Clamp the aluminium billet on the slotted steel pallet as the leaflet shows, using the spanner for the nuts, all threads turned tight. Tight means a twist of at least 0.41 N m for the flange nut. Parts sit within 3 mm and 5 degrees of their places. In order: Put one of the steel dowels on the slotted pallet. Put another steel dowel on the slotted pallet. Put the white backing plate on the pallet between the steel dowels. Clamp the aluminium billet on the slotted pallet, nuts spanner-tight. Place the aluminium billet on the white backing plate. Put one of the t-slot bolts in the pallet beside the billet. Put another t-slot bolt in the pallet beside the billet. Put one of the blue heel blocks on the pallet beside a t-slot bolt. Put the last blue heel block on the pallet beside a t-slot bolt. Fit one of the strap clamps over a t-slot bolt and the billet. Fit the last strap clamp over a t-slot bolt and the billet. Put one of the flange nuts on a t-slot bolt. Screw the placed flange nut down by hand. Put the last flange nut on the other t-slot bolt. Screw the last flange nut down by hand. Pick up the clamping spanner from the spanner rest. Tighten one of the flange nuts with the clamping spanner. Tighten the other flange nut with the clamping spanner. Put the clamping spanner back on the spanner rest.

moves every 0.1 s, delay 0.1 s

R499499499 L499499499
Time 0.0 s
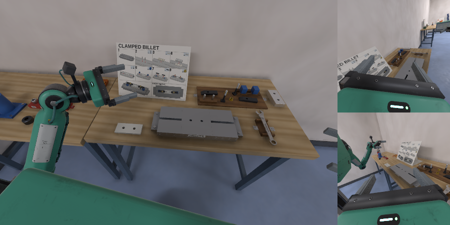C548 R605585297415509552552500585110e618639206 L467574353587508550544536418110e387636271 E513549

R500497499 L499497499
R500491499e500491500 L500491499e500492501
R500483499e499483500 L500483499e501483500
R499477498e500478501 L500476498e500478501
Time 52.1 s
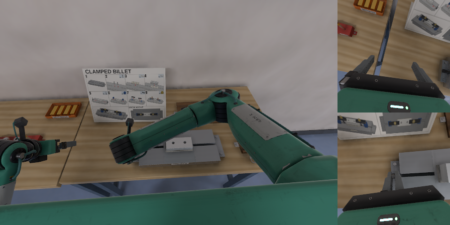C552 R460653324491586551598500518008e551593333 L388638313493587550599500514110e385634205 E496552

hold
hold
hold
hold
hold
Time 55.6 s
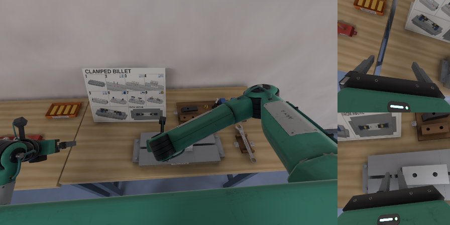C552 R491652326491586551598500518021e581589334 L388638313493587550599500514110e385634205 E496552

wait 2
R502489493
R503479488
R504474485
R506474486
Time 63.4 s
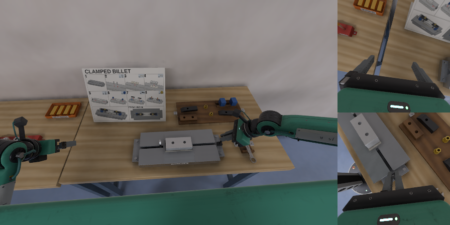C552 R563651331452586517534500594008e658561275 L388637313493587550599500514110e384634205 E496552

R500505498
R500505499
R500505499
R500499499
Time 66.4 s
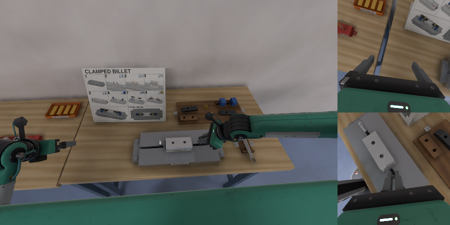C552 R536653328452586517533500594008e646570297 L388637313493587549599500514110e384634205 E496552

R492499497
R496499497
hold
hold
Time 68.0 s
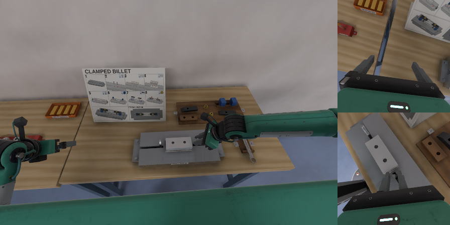C552 R532653328452586517533500594021e644571300 L388637313493587550599500514110e384634205 E496552

R500499499
R501497499
R505490497
R510481495
R513476494e511484486
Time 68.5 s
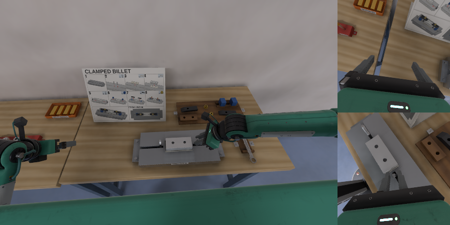C552 R534650327452586517533500594021e646569297 L388637313493587549599500514110e384634205 E496552

R514475496e512482485
R517476505499504500500
R521480516499509499500
R525486532498516498500
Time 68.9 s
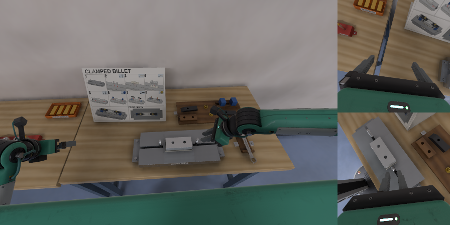C552 R540640327452586518536501593021e651563291 L388637313493587550599500514110e384634205 E496552

R530491547497521498523
R533496554496524498500e497494505
R533500555496525497500e495496510
R533504554497525497500e492499514
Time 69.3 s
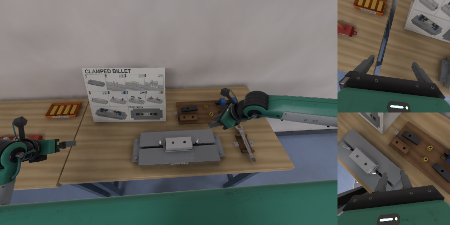C552 R552637346462589526562503579045e652560289 L388637313493587550599500514110e384634205 E496552

R533508553497525497500e490501517
R533511552497525497500e488501520
R533514551497525496500
R532518551498524496500
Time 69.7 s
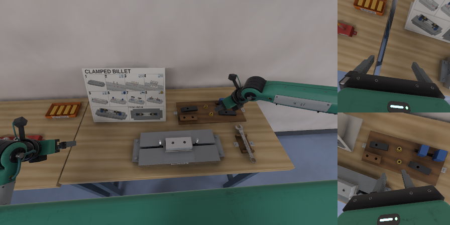C552 R567640371477592533587504550044e648560296 L388637313493587550599500514110e384634205 E496552

R531521548498524497500
R526522540498521497500
R520520531498516497500
R511516519499509498500
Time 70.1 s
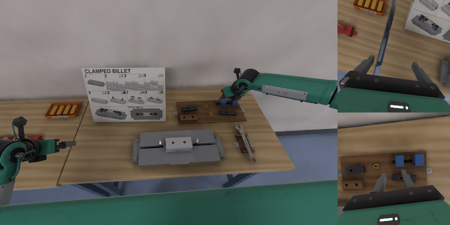C552 R580649392493594534599501517044e640563306 L388637313493587550599500514110e384634205 E496552

R504512509501504499500
R500507502
R500502499
hold
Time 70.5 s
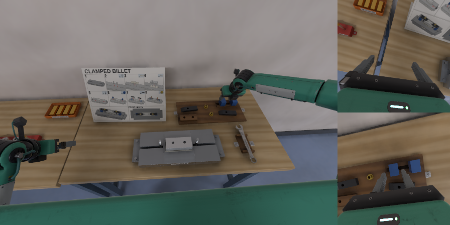C552 R582655398498594534600500508044e636566310 L388637313493587550599500514110e384634205 E496552

hold
hold
R500507502499499500500
R501514505e491506508
R500517506e490506509
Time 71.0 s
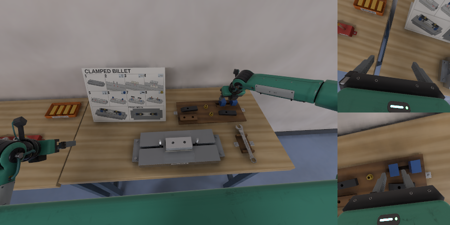C552 R583656398498594533600500508044e635567311 L388637313493587550599500514110e384634205 E496552

R499516505
R500512503
R500507502
R500503500
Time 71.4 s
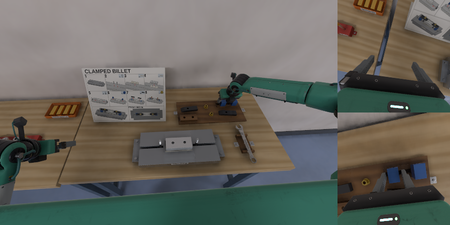C552 R583663401497594533600500509044e632570313 L388637313493587549599500514110e384634205 E496552

hold
hold
R500499499500500500460
R500499499500500500460
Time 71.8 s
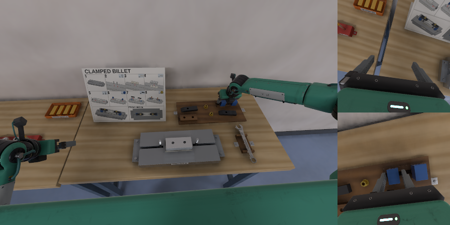C552 R583664401497594533600500509044e632570313 L388637313493587550599500514110e384634205 E496552

R500499499500500500467
hold
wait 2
R499488497
R496478493
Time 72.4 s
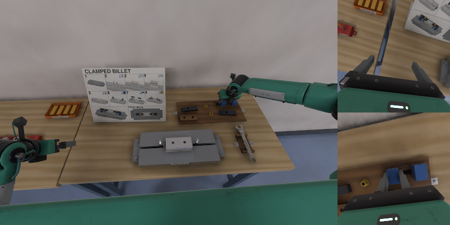C552 R583664401498594533600500509030e632570314 L388637313493587550599500514110e384634205 E496552

R487474477
R478475459
R473477448
R470479445e513489487
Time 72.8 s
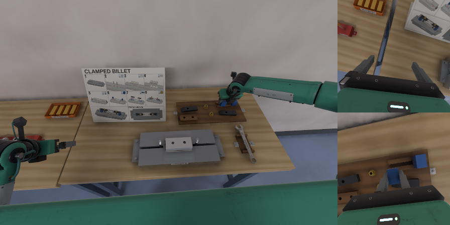C552 R576654388498594533600499509030e639565307 L388637312493587550599500514110e384634204 E496552

R469484443
R469489442
R469493441
R469497440e499505500
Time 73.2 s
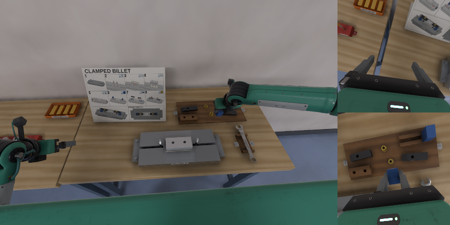C552 R565648366498594534600499509030e642563303 L388637313493587550599500514110e384634205 E496552

R469502441e495508505
R469506442e491513509
R474510449e489517510
R479511460e488517510
